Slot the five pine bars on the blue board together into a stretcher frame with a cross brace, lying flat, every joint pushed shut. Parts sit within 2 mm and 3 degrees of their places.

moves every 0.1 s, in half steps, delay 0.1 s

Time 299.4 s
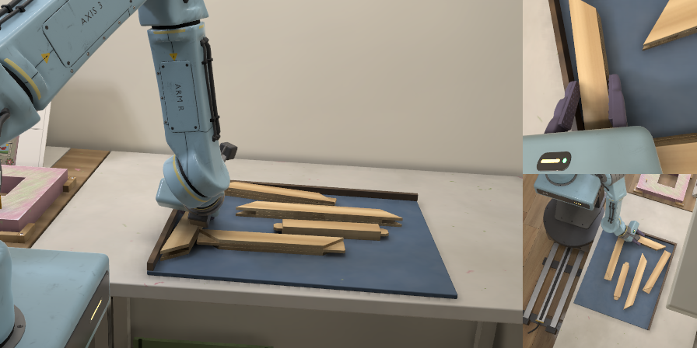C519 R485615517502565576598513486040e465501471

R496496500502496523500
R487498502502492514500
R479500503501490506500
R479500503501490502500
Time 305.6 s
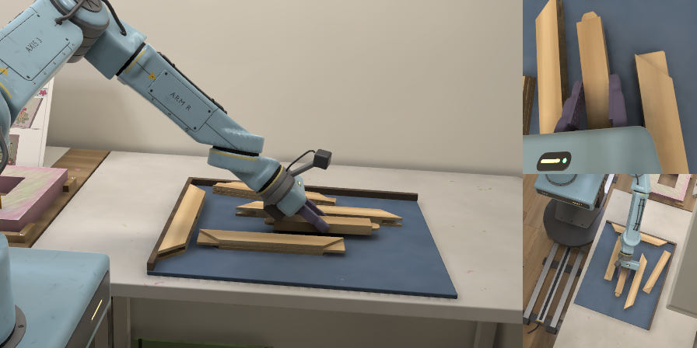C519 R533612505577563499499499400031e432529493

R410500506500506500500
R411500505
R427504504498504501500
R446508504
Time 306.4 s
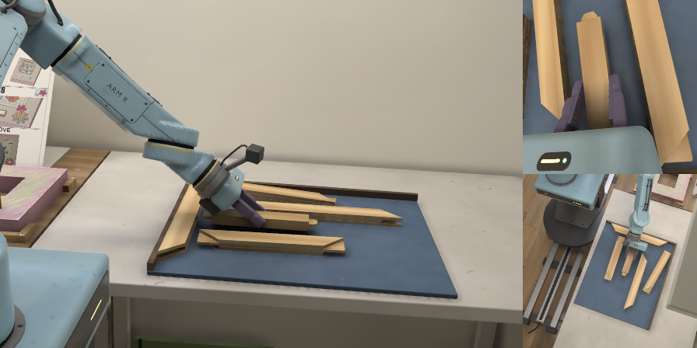C519 R509612506577563495494499400031e410526491

hold
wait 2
Re510488497
hold
Re514486498
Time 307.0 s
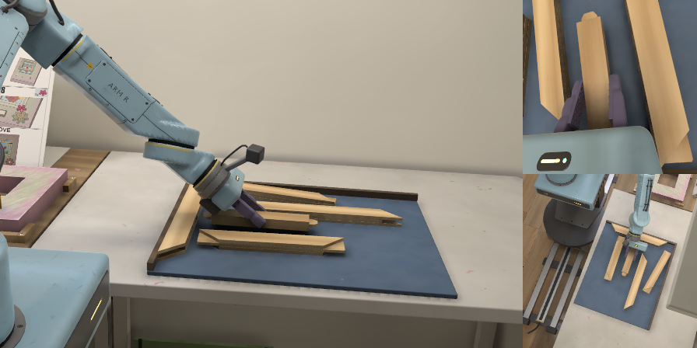C519 R509612506577563495494499400031e411525491

hold
R500500500e516486497
R491510500500502500500e506496499
R484516499
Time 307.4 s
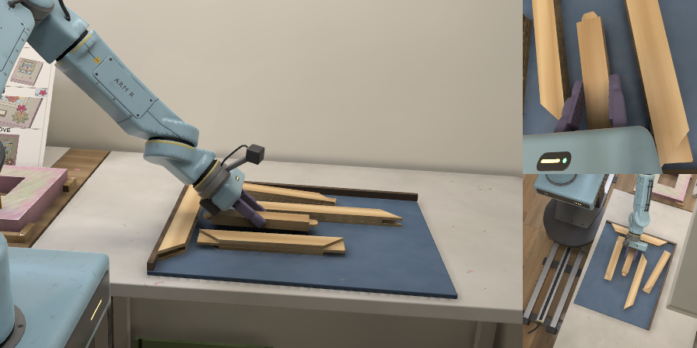C519 R509612506577563495494499400031e414522490

R480512501
R483504501
R485500501
R483500501
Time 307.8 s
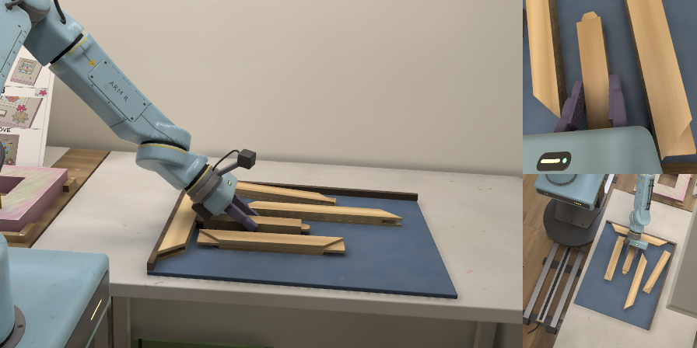C519 R505615506577563494494499400031e412523491

R483500501
R487500502
R494500501
Re504494498
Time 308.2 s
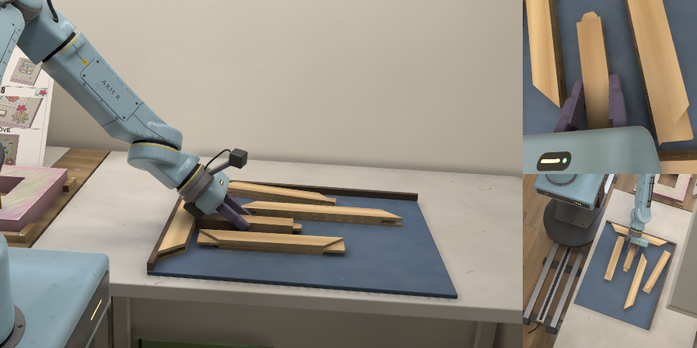C519 R502615507577563495494499400031e409523490

hold
hold
R500500500500500500510
R500500500500500500506
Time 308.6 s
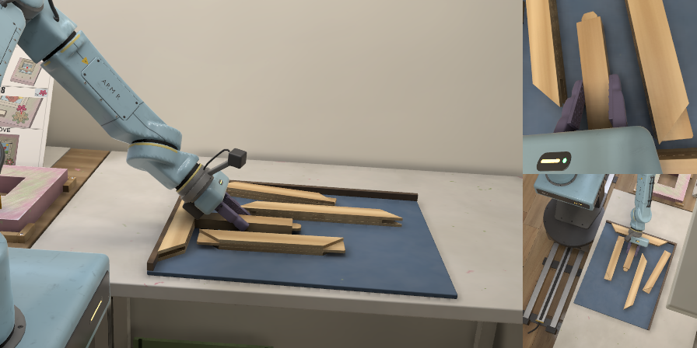C519 R502615506577563494494499400031e410522490

hold
hold
R499496498
R495472498
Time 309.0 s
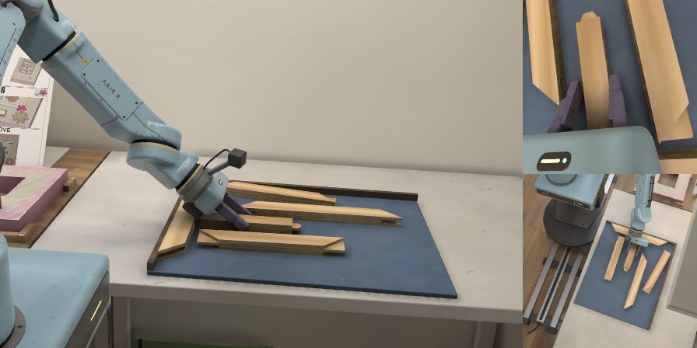C519 R502615507577563494494499400037e410522490

R495450504
R506452535500506500500
R520470570500510500505
R531484592500512500500
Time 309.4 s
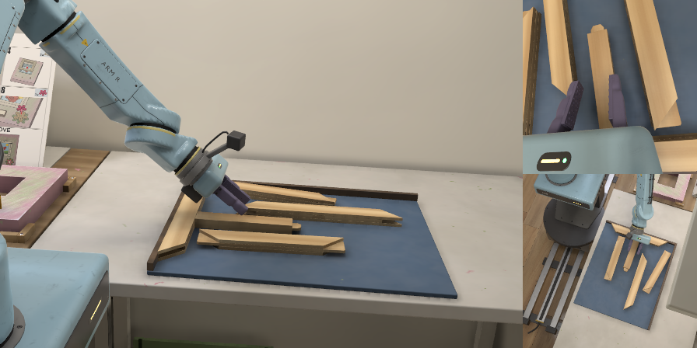C519 R502607509577563493492499400037e413514487

R531494594500514500506
R531498592500514500500
R531500587500512500500
R529510570500508500500
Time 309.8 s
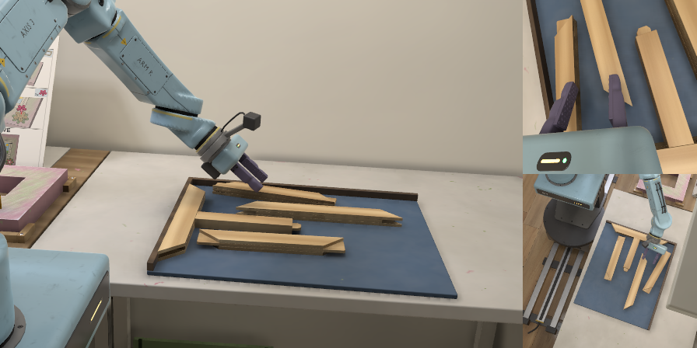C519 R508605530576563485482499402044e429519490

R530526550500506500500
R521524525
R509510509
hold
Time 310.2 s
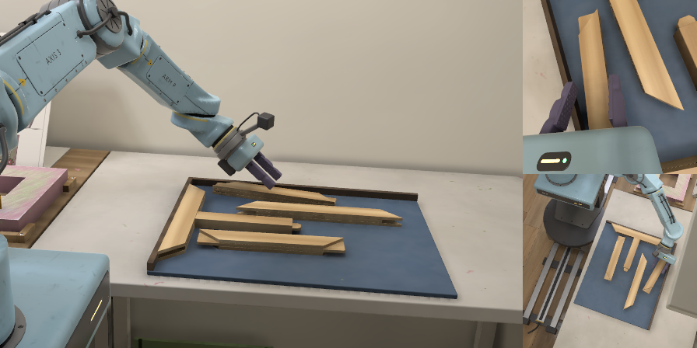C519 R514609541575563481477498403044e438531493

hold
R498514501
R497528504
R503530505
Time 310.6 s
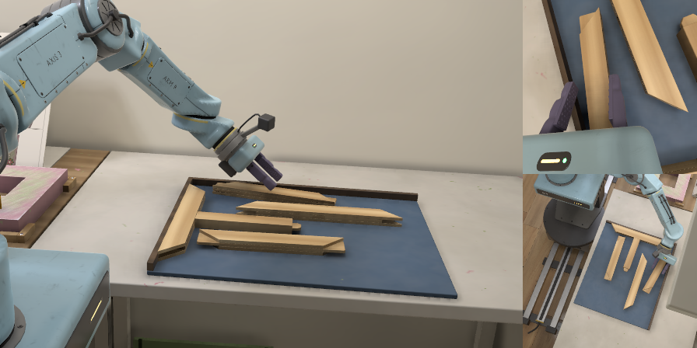C519 R514610541576563481477499403044e439533493

R506522504
R504512503
R501504502
hold
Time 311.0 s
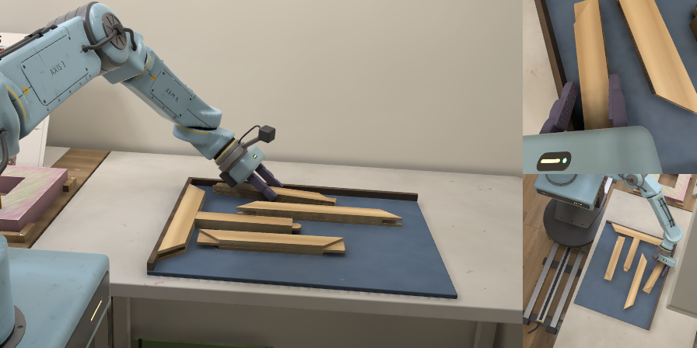C519 R515615542576563481477499403044e440537494

R500500500500500500460
R500500500500500500460
R500500500500500500460
R500500500500500500463
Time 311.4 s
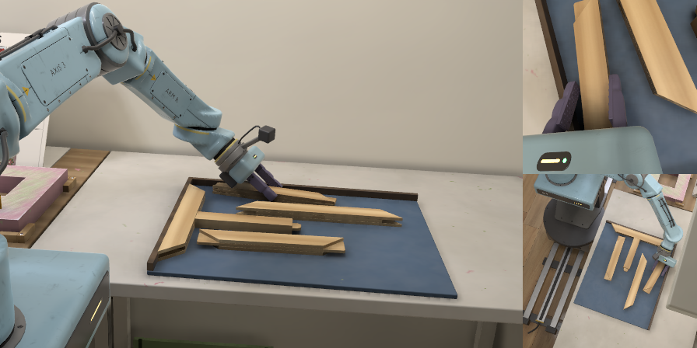C519 R515615542576563481477499403037e440537494

hold
hold
hold
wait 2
Re512494497
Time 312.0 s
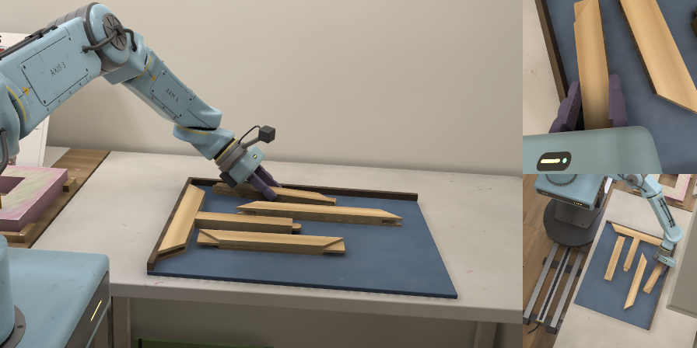C519 R515615542576563481477499403036e440537494

Re523488493
R502500499e528490493
Re528492493
Re527492492
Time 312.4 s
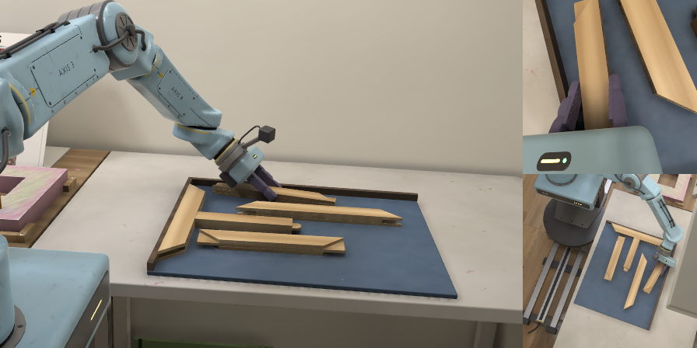C519 R515615542576563482477499403036e444535493

Re527492492
R501480497
R502452495
R498448472e499434480
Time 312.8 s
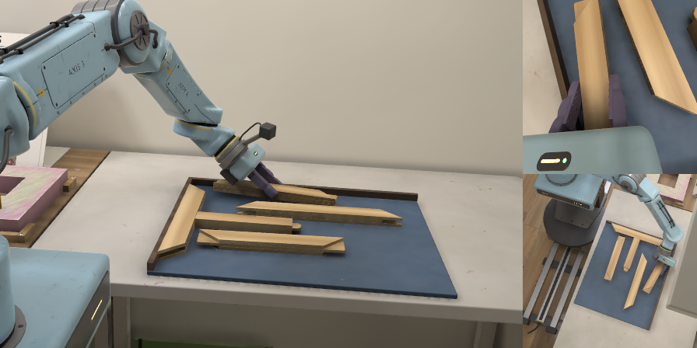C519 R515612542576563482477499403036e449533491

R497470437500496500500
R496488413500494500500
R494496405500494500500
R497500402500494500500
